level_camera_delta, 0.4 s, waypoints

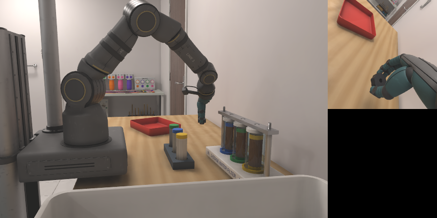R 150 213 1044, 0 100 0, 13 0 99, 27, tips 14 19 104, 20 58 105, 5 59 105. Base. Camera 328, 0 16 99, 100 0 0

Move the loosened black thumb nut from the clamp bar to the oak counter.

R494586509500503499485t501514497i499493499m500493498 B500500500
